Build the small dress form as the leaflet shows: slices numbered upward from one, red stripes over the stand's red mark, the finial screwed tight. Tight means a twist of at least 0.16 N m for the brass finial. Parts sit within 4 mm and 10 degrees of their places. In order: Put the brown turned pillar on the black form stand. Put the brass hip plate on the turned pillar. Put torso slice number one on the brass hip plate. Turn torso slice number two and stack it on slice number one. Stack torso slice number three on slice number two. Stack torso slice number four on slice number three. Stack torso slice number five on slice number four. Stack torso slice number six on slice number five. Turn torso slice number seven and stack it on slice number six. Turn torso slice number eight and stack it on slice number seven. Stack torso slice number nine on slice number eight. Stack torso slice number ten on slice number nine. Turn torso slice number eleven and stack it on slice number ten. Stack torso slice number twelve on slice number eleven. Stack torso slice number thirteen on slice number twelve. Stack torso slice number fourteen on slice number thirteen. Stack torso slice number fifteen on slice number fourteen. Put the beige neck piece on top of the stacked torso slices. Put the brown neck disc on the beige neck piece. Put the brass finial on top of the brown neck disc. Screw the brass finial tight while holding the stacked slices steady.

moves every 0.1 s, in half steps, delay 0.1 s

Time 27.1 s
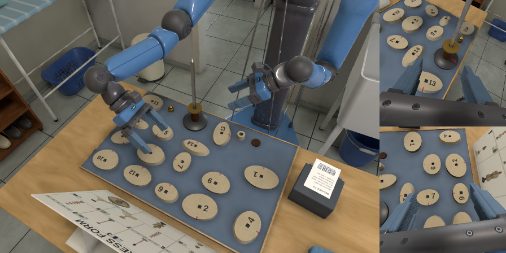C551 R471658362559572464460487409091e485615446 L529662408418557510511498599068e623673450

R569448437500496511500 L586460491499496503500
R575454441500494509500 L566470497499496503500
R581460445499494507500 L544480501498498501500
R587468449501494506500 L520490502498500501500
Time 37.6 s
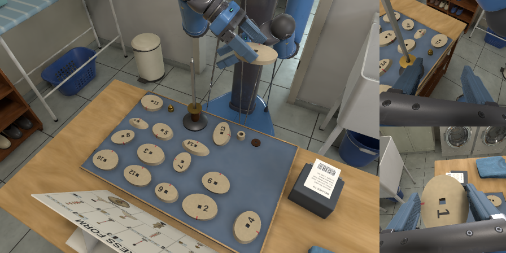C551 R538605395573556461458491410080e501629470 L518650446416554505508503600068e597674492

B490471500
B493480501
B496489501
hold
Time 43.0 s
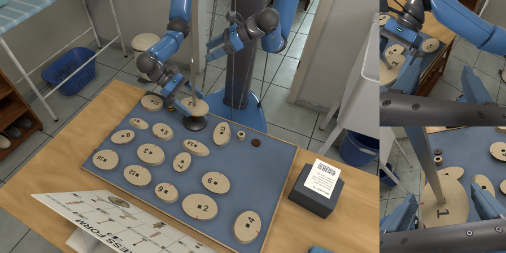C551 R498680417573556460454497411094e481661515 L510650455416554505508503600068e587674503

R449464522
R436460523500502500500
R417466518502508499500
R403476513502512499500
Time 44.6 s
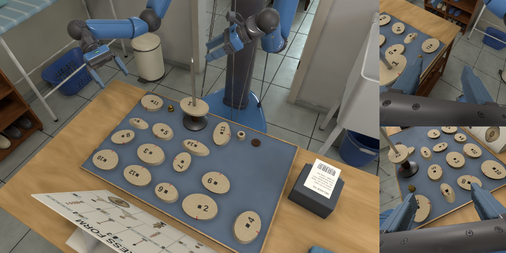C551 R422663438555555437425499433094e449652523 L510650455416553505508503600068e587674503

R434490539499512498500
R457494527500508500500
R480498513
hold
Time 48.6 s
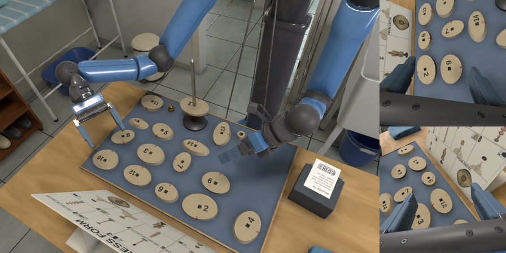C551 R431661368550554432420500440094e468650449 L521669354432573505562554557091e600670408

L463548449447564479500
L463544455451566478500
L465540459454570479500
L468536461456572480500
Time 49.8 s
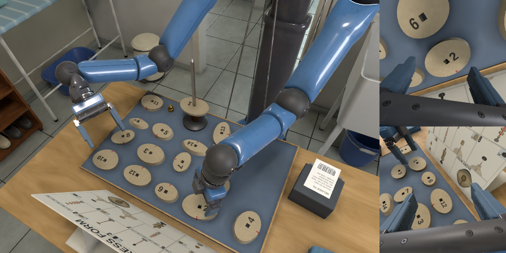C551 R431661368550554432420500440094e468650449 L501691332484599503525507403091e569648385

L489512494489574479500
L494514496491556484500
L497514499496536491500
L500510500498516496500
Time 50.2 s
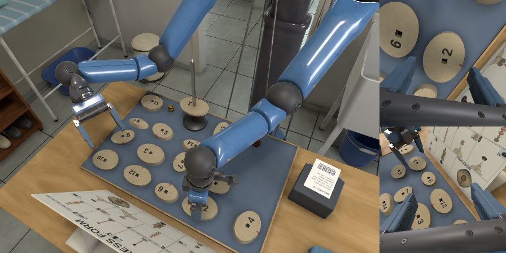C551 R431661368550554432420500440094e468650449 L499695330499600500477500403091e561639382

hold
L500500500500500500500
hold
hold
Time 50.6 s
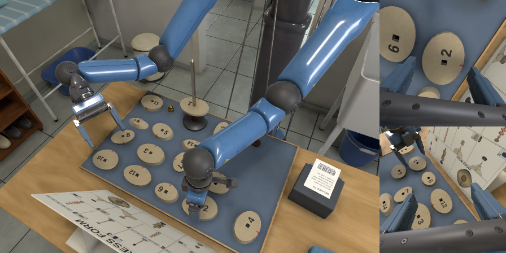C551 R431661368550554432420500440094e468650449 L499695330500600500472500404091e560638382

L500520500
L500540500
L501542502
L500534500
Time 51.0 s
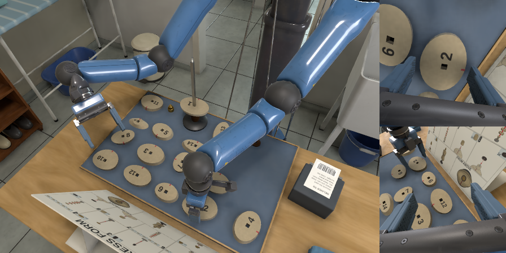C551 R431661368550554432420500440094e468650449 L499701330500600500473500404091e560637382

L500520500
hold
hold
L500498500500500500483
hold
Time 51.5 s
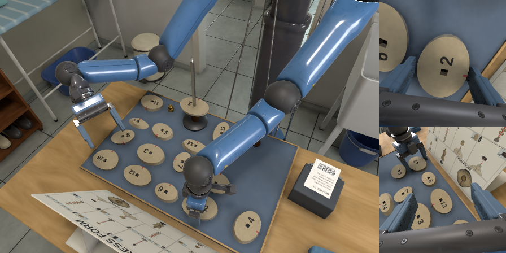C551 R431661368550554432420500440094e468650449 L499705330500600500473500404091e559637382

L500500500
hold
hold
hold
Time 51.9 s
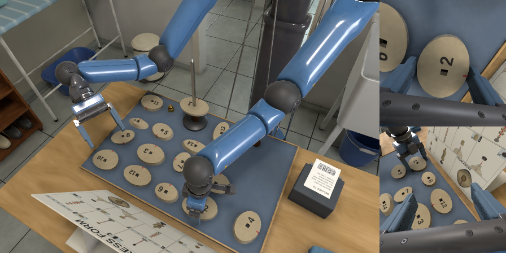C551 R431661368550554432420500440094e468650449 L499705330500600500473500404081e559637382

hold
hold
L500492500
L500488500500492500490
L501492502500460500500
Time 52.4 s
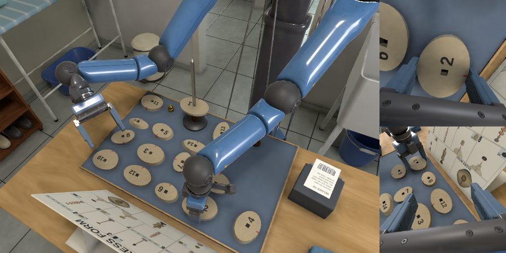C551 R431661368550554432420500440094e468650449 L499704330500600500473500404080e559637382

L501496502500424500500
L500498500500408500500
L500500500500406500500
L500500500500406500500
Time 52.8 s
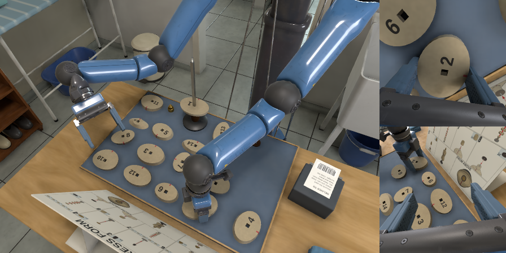C551 R431661368550554432420500440094e468650449 L499703330500600500529500404080e559637382

L502498499500406500500
L502498499500404500500
L500500500500404500500
L500500500500404500500
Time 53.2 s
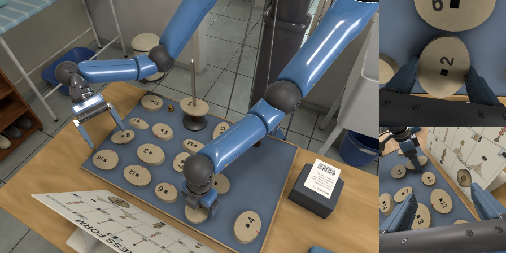C551 R431661368550554432420500440094e468650449 L499703330500600500585500448080e560637382

L500498500500404500500
L500498500500404500500
L500498500500406500500
L500498500500406500500
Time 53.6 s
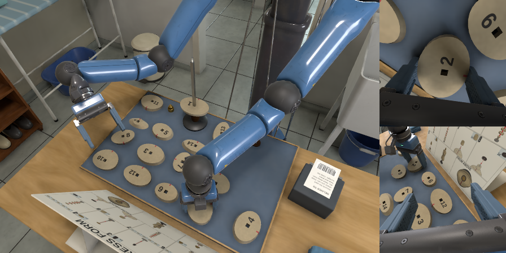C551 R431661368550554432420500440094e468650449 L499703330500600500598500518080e559637382

L500498500500404500500
L502500499500404500500
L502500499498412501500
L501506502498444501500
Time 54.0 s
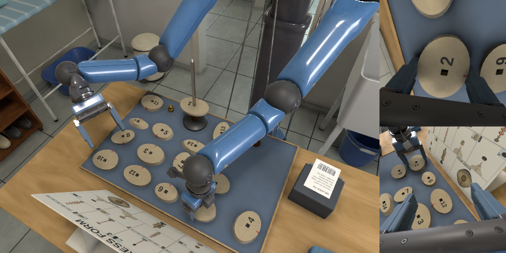C551 R431661368550554432420500440094e468650449 L499703330500600500562500578080e559637381

L501510502500480500510
L501506502500498500506
L500500500500500500500
hold
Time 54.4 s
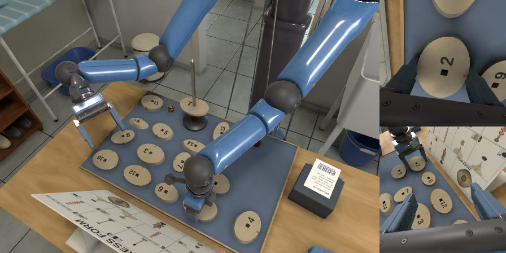C551 R431661368550554432420500440094e468650449 L499704330500600500549500587080e559637382

hold
hold
hold
hold
L500500500501500502500
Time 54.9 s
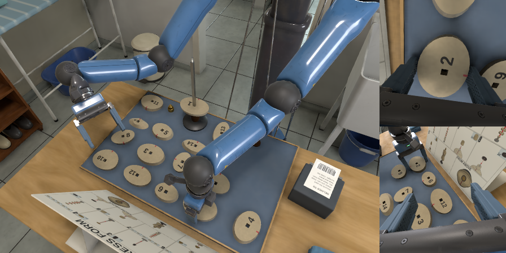C551 R431661368550554432420500440094e468650449 L499705330500600500548500587086e559637382

L498498501503500507500
L498496501508500514500
L498496501514500522500
L499496503516500528500
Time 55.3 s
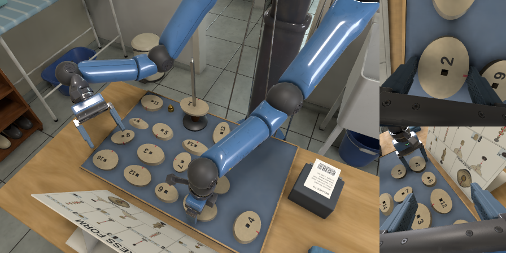C551 R431661368550554432420500440094e468650449 L498704330493600504548500587086e561639381

L499494503516500532500
L496494502519500533500
L496494502519500533500
L496494502519500533500
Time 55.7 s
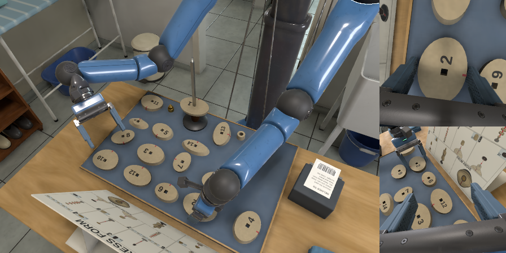C551 R431661368550554432420500440094e468650449 L498703330469594517549500587086e569644380

L499496503519500533500
L498494501519500533500
L499494503518500531500
L499496503518500531500
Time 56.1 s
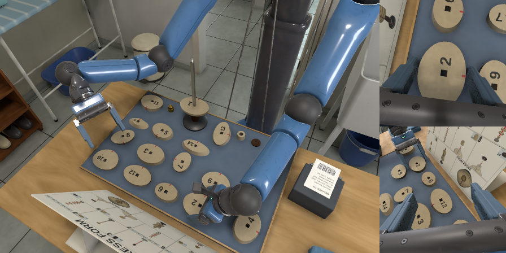C551 R431661368550554432420500440094e468650449 L497702331447580529549500587086e575646378

L499498503519500533500
L498498501516500532500
L500500500513500525500
L500500500509500516488
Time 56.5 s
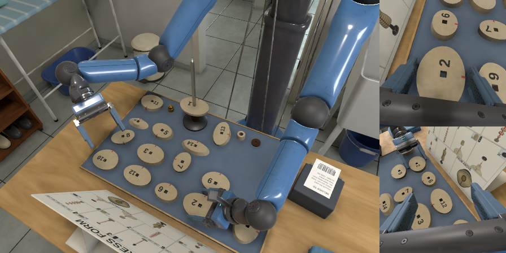C551 R431661368550554432420500440094e468650449 L497702331431561539549500587086e579646374

L500500500504500509500
hold
hold
hold
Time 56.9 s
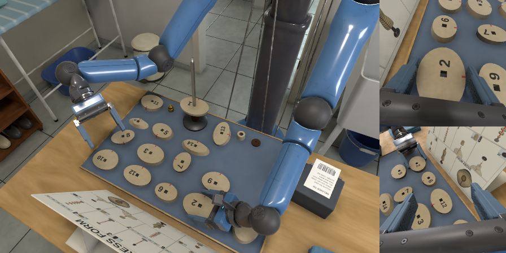C551 R431661368550554432420500440094e468650449 L497702331427556540549500587080e580644372

hold
L500500500500500500491
L500496500
L501480502
L499460507501500497500
L491438524502502499500
L484422544502504499500
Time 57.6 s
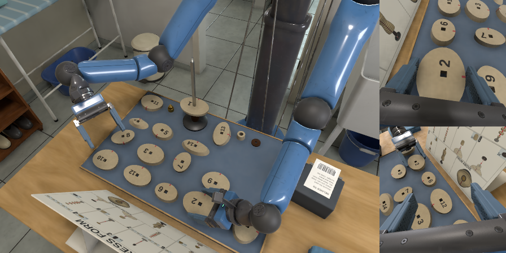C551 R431661368550554432420500440094e468650449 L497698332428556540548500588079e581647374

L480412554502504499500
L477408558
L477408558
L480408559501504502500
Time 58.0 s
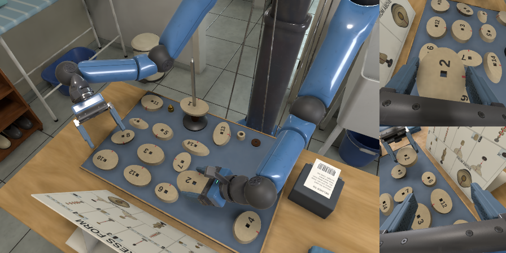C551 R431661368550554432420500440094e468650449 L493679342429557542550499587079e581653382

L482408560
L486410563499502503500
L489412566
L490414568497500503500
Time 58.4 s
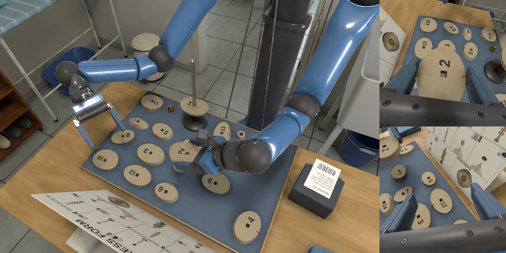C551 R431661368550554432420500440094e468650449 L489659355429556542551500586079e579655387

L492418573
L497422578499502503500
L500426581499502503500
L503430584499500503500
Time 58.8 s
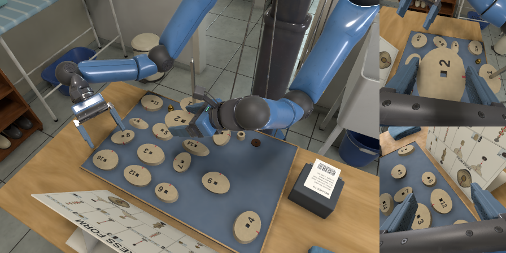C551 R431661368550554432420500440094e468650449 L487641371428556541551503586079e576656392

L508438588
L512444593
L515450596500498500500
L519458599
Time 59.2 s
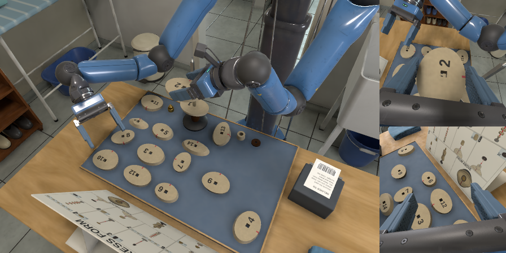C551 R431661368550554432420500440094e468650449 L489627390427555540550504586079e572656397

L521472600504498498500
L524486596506498498500
L522502576
L514512548503500497500
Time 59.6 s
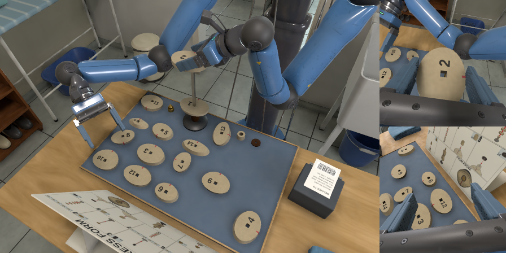C551 R431661368550554432420500440094e468650449 L493621412427555539548502588079e570659406

L507510521
L502504504
hold
L500500500
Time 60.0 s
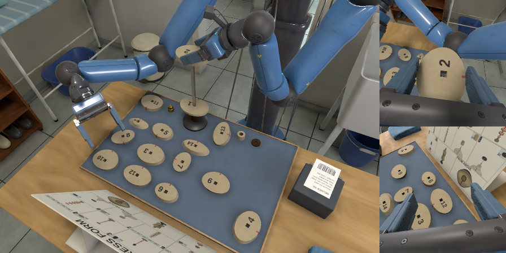C551 R431661368550554432420500440094e468650449 L495623419427556540548500588079e572661410

hold
L498502505
L494506507501502502500
L495514504
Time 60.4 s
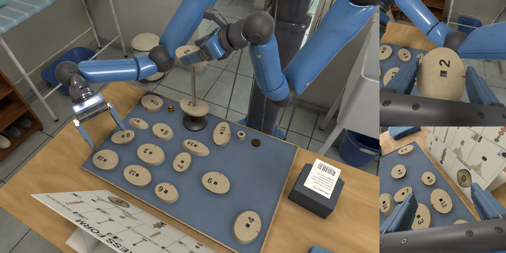C551 R431661368550554432420500440094e468650449 L495623419427556540548500588079e572661410

L500522500
L502526499
L500530500
L500540500
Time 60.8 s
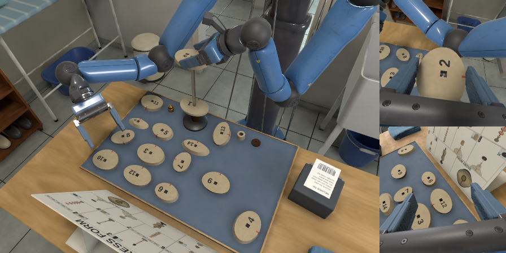C551 R431661368550554432420500440094e468650449 L494628419427555541549500587079e575663412

L501554502
L500574500
L500590500
L500598500
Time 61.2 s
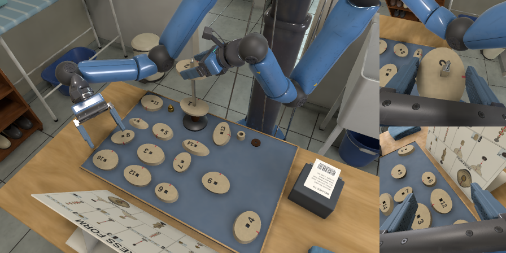C551 R431661368550554432420500440094e468650449 L494640419428556541549500587079e585668416

L500598500
L500598500
L500594500
L500580500
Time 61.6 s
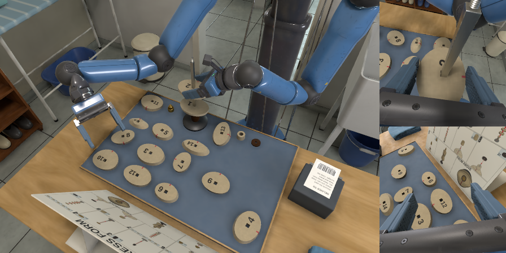C551 R431661368550554432420500440094e468650449 L494661419427555541549500587079e598672422

L500564500
L500544500
L500528500500500500513
L500512500
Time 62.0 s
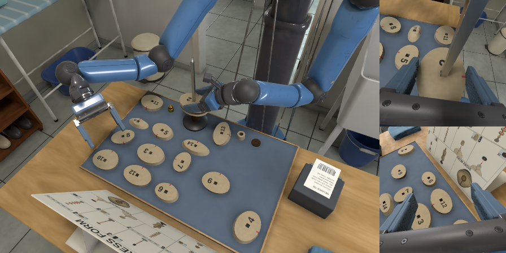C551 R431661368550554432420500440094e468650449 L494676419427555541549500587079e605673425

hold
hold
hold
hold
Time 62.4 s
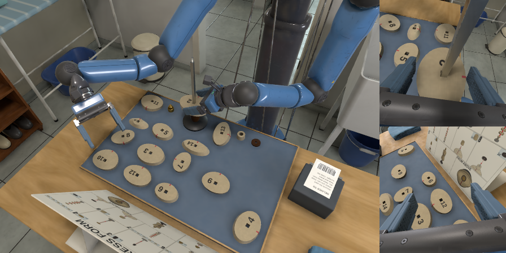C551 R431661368550554432420500440094e468650449 L494678419427555541549500587092e605673425

hold
hold
L517488493
L531474482
L539466474500498500500
